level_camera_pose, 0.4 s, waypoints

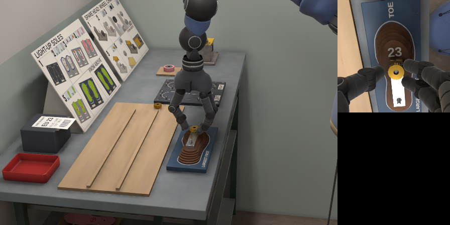R 54 710 1503, -1 100 0, 94 1 -35, 28, tips 0 -26 176, 15 24 178, -15 24 178. Camera 789, -1 41 91, 100 3 0
R513678626499600500594501465028t500500500i500500500m500500500

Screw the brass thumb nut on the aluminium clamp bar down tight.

R514678625500600500590500544028
